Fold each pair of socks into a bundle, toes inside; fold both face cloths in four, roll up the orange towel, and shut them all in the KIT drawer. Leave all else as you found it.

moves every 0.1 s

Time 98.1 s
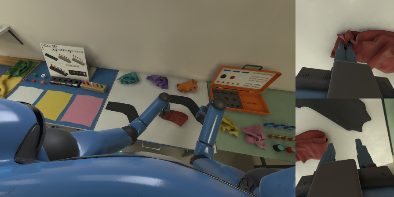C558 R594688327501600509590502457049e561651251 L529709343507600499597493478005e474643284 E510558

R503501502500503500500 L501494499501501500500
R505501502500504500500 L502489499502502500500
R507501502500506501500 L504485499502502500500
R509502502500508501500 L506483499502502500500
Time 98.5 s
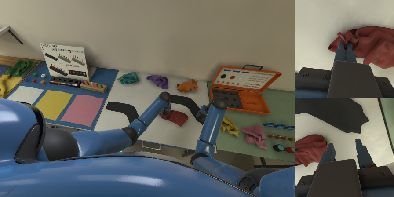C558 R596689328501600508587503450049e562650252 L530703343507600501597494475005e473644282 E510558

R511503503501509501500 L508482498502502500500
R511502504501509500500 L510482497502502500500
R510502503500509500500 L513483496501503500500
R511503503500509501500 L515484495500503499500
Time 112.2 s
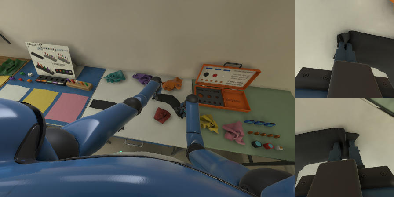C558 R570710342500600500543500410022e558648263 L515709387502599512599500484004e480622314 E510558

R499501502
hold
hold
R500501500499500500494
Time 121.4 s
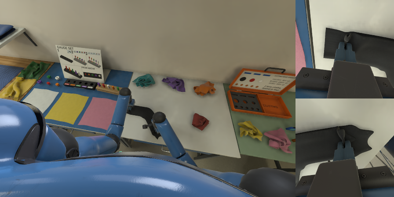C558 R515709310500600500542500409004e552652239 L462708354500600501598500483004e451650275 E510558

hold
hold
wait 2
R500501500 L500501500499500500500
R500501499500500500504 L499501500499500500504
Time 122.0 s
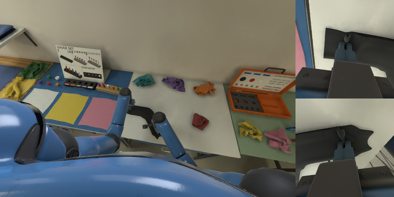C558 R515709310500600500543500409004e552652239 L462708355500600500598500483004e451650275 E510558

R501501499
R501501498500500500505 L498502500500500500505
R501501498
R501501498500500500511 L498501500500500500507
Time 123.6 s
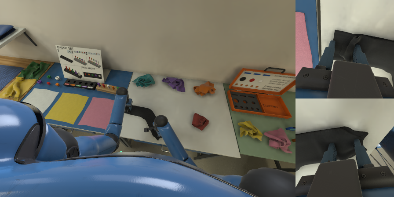C558 R517709305500600500543501409044e555652235 L457709355501600500598499483044e450650276 E510558

hold
R499500502499500500490 L499495500
R498501504499500500490 L499489500
R497501505500500500490 L499486501
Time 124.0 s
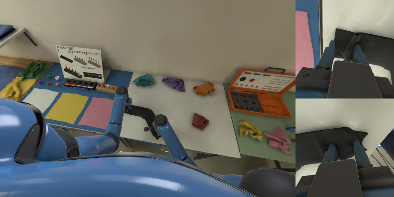C558 R517709306500600500543500409035e554652235 L456706355500600500598500483044e450650275 E510558

R498501505500500500490 L499484501
R498501504500500500490 L497483501501500500500
R498501504500500500490 L496485501502500500500
R499501503500500500490 L493486501502500500500
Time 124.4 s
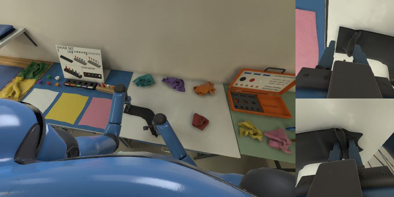C558 R516709308500600500543500409021e553652237 L455700356500600502598500483044e450650275 E510558

R499501503500500500490 L490486502502500500500
R499501503500500500494 L488487503502500499500
R499501503500500500494 L486489502502500499500
R499501502 L483490503502500500500
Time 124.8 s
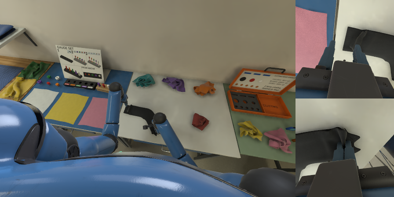C558 R516709309500600500542500409006e553652238 L449693357501600506598500483044e448650275 E510558

L481490503502500500500
R500501501 L483492503502500500500
L486494502502500500500
L492497502
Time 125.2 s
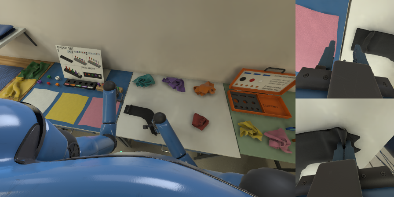C558 R515709310500600500542500409006e553652239 L442690358502600509598500483044e447650275 E510558

hold
L500500500
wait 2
R499499501
R499497501500499500500
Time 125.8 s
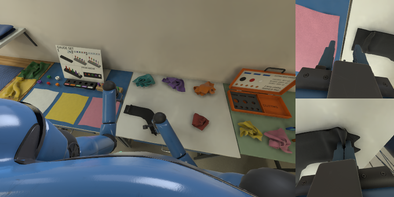C558 R515709310500600500542500409006e553652239 L442690358502600509598500483044e447650275 E510558

R499493502501497500500
R498489502501495499500
R496485504501494499500
R495483506501493500500
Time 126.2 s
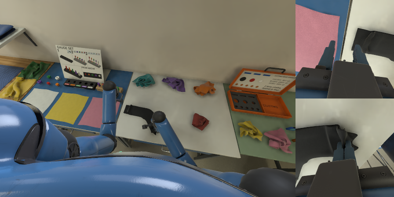C558 R514704311500600501548501413006e552652240 L442690358502600509598500483044e447650275 E510558

R493484509501493500500
R490485512502493500500
R487486514502493499500
R486488516501493499500
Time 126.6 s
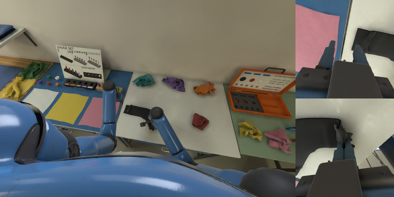C558 R511698315500600504556503418006e549652245 L442690358502600509598500483044e447650275 E510558

R486490517501493500500
R485492517501494500500
R485494516501494499500
R485495517501494499500
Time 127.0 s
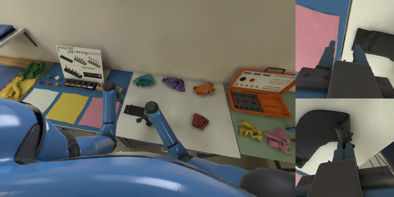C558 R503694323501600505565503424006e544650253 L442690358502600509598500483044e447650275 E510558

R485496517501494500500
R485498517501494500500
R484500518500494500500
R485501517499494500500
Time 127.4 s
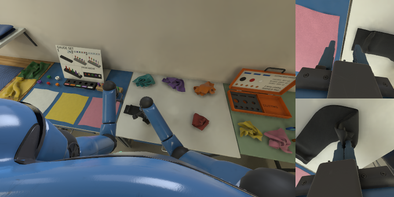C558 R497693331501600506572503431006e538647261 L442690358502600509598500483044e447650275 E510558

R485502517499494500500
R485503517499494500500
R485504517499493500500
R486506516499493501500
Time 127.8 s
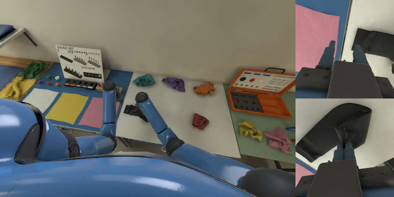C558 R490695339501600504578502438006e532643269 L442690358502600509598500483044e447650275 E510558

R487510515499493501500
R488512513499493500500
R490513511499492500500
R493514508499492500500
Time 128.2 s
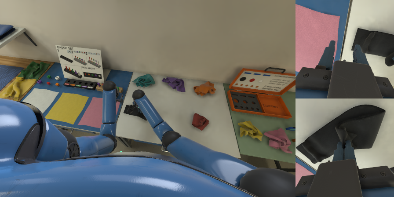C558 R484700345500600502585501447006e528638277 L442690358502600509598500483044e447650275 E510558

R496513505499494501500
R497511503499495501500
R498508502499496500500
R499505501
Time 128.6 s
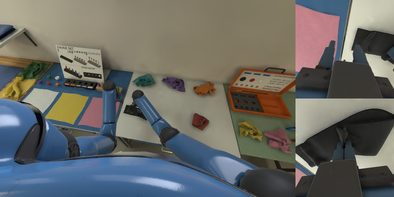C558 R483705346500600500589500454006e526635280 L442690358502600509598500483044e447650275 E510558

hold
hold
hold
R500499500500499500505
R500498500500499500511
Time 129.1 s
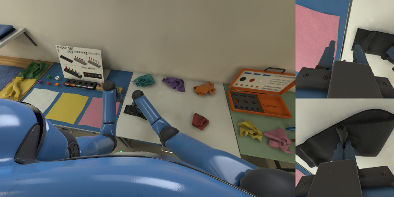C558 R483706347500600500589500455006e526635280 L442690358502600509598500483044e447650275 E510558

R500497500
R500497500500500500518
R500497500
hold
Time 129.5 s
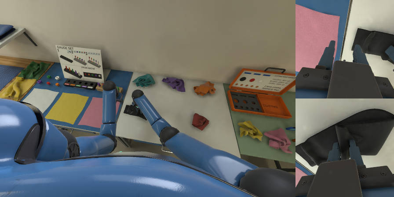C558 R483704347500600500589500455024e526635280 L442690358502600509598500483044e447650275 E510558

hold
hold
R500495500
R501490499500500500504 L500500499500500500505
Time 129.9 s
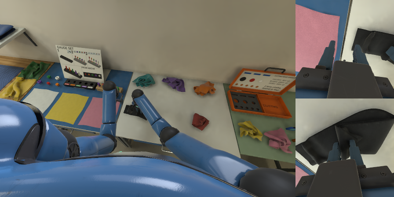C558 R483704347500600500589500455024e526635280 L442690358502600509598500483044e447650275 E510558

R502484499 L501501499499500500500
R503479498500500500508 L503502498499500500508
R507477496502499500500 L505503497499500500500
R512478493503498499503 L507504496498500500500
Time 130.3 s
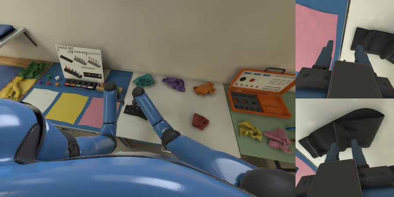C558 R485695346500600501590501456032e528637277 L443691357502600507598500483052e447650275 E510558

R519480490504497499500 L509505495498500499500
R525482487505497499504 L511507495499500499503
R530486484506497498500 L512509495499500499500
R532489483505496498500 L512508496498500498500
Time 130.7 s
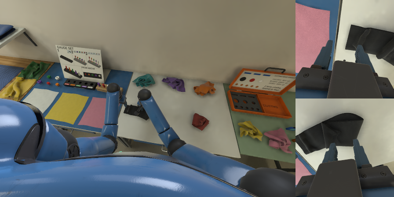C558 R495687340501600509591503460039e535644268 L448694355503600505598498483055e448650273 E510558

R532494484504496498500 L511507497
R531498486504497498500 L509507497499500499500
R530500486503497499500 L508507497498500499500
R530500486502496499500 L509506497
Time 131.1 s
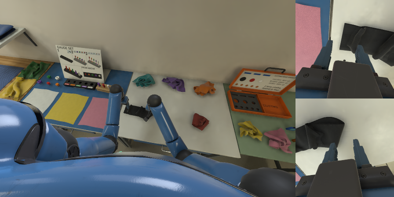C558 R509685334502599515594504465039e543649257 L452698354505600502598496483055e448650273 E510558

R530500487501496498500 L508505498499500498500
R530500487502497498500 L507506497499500498500
R530500487502497499500 L507505498499500499500
R531500487501497499500 L507505498499500499500
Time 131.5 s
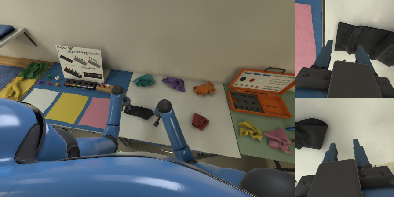C558 R524685327503598518596503471039e550651247 L456701352507600500598493483055e449650273 E510558

R528500489501497499500 L506504499499500499500
R522500491502497499500 L505503499499500499500
R515500494 L503502499499500499500
R510500496 L501501499
